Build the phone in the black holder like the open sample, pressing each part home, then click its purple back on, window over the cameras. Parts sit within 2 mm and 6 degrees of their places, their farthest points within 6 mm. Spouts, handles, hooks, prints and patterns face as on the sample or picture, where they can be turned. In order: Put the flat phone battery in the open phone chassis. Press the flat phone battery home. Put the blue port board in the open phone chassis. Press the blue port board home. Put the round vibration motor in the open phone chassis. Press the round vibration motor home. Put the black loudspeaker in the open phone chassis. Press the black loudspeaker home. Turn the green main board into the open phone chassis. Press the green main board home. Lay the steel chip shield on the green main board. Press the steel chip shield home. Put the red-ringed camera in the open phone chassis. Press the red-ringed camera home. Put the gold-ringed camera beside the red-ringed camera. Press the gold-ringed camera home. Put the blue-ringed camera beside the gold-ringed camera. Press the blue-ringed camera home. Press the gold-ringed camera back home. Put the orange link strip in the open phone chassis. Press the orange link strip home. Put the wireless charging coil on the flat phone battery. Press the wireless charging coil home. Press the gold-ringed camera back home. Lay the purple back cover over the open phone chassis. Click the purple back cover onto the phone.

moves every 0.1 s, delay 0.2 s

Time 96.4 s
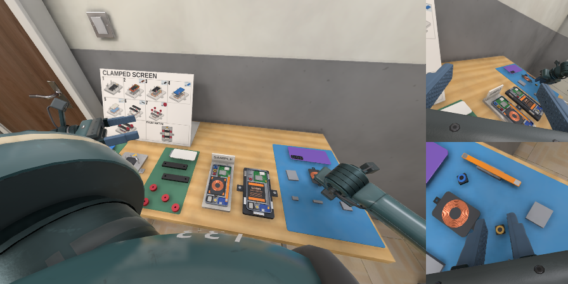C543 R608621314548581532556500417027e615576229 L447565335589507546546483413110e407595244

R500505500500501500497
R500509500
R499510500500500500497
R499508500
R500506500
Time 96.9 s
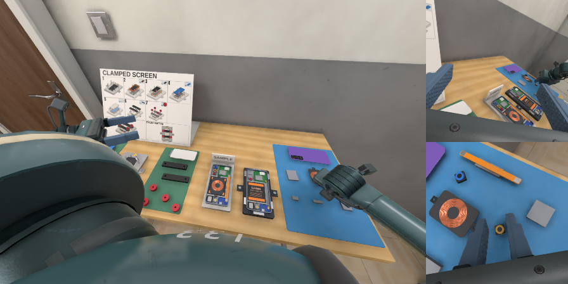C543 R607624314549581532555500417021e614577229 L447565335589507546546483413110e407595243

R501504500
hold
R500501500
R500500500500500500497
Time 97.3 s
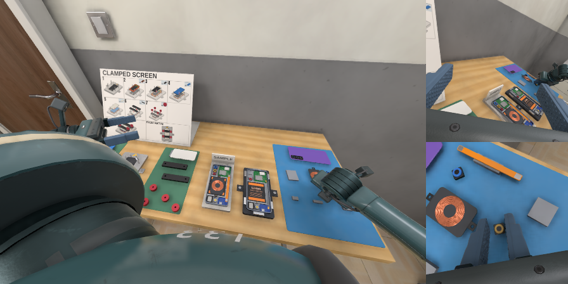C543 R607626314548581532555500417021e614578229 L447565335589507546546483413110e407595244

hold
R500500500500500500497
hold
R500500500500500500497
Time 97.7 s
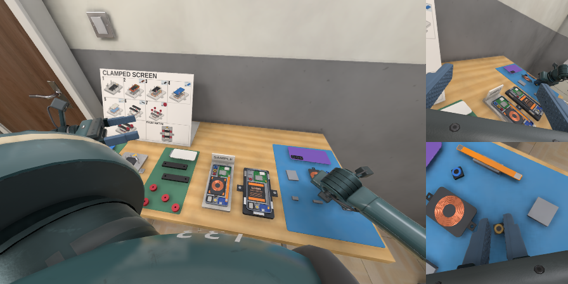C543 R607626314548581532555500417015e614578229 L447565335589507546546483413110e407595244

hold
R500500500500500500497
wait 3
R500496500
R499490500
R496483501500499500500
R490481503500497500500
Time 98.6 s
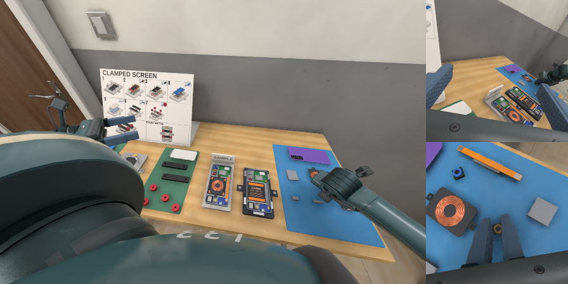C543 R607624314549581532555500417013e614577229 L447565335589507546546483413110e407595244

R477484507500492500500
R463489511499487500500
R453495513500483500500
R448499514500482500500
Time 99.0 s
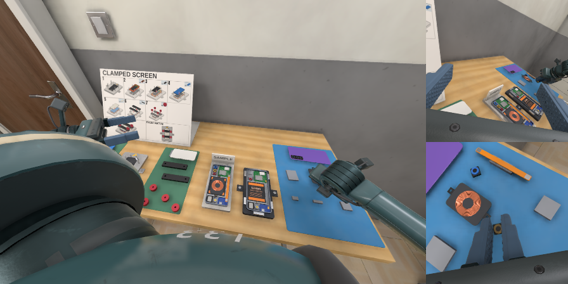C543 R598618317545581537564500423013e613576233 L447565335589507546546483413110e407595244

R446500515500481500500
R446500515500481500500
R446501515500481500500
R446501515500481500500
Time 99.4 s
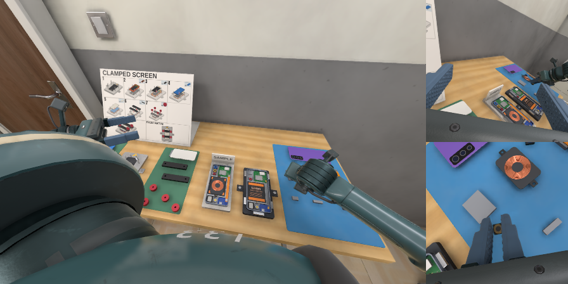C543 R576617323533581548582500443013e607577240 L447565335589507546546483413110e407595244

R446503514500481500500
R447505514500482500500e480499520
R450506513500483501500
R456506512500485501500
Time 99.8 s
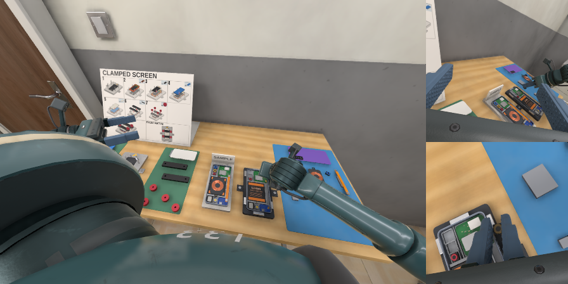C543 R554619329519581555595499467013e599578249 L447565335589507546546483413110e407595244

R470505507500489500500
R483503504500494500500
hold
hold
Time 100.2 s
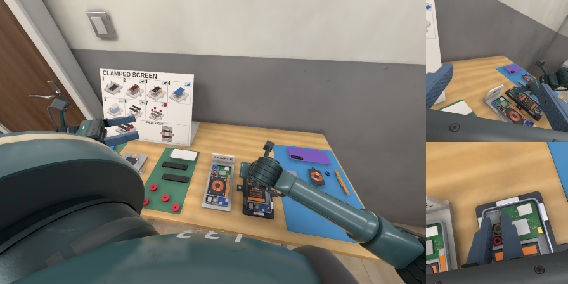C543 R540621332510581557599499483013e593578254 L447565335589507546546483413110e408595243

R500500500
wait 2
R500501500
R500503500
R500504500
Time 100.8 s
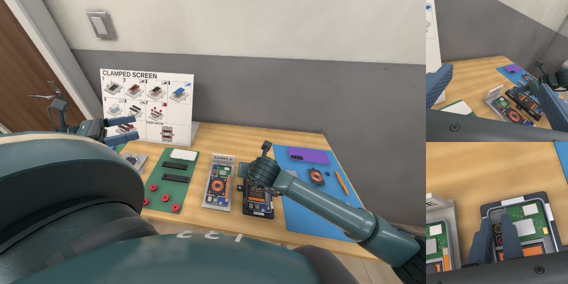C543 R540621332510581557599500483013e592578254 L447565335589507546546483413110e408595243

R500504500500499500505
hold
hold
hold
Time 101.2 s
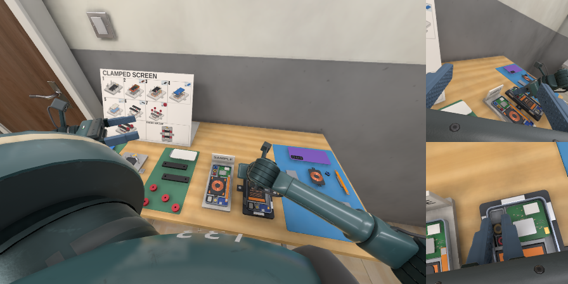C543 R539622332509581557599500484018e592579254 L447565335589507546546483413110e408595243

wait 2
R501498500497501501500
R501497500493500501497
R500498500488500502500
R499500499483500503500
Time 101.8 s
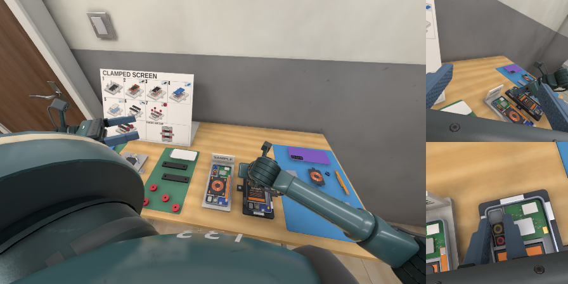C543 R540622333509584553599500484017e592578255 L447565335589507546546483413110e407595243

R499501499481500503497
R499501499481499503500
R500502498481499503497
R500501498481500503500
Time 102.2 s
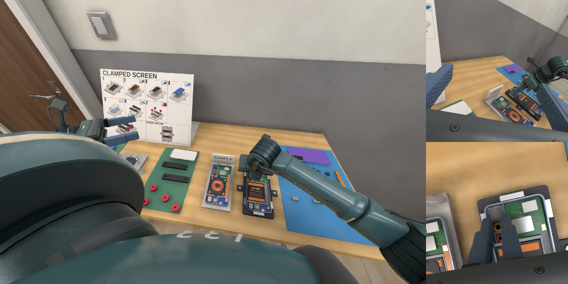C543 R539622332505595530599500484012e587574260 L447565335589507546546483413110e408595243

R500502498481500503497
R500502499482500503500
R500503499488500502500
R500505499
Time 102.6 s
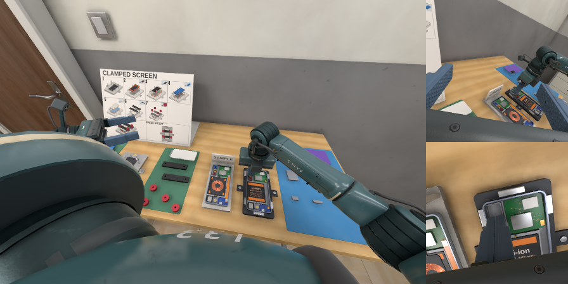C543 R540623332500600504599500484000e579570266 L447565335589507546546483413110e408595243

R501508499
R501511498
R501515498
R501519497
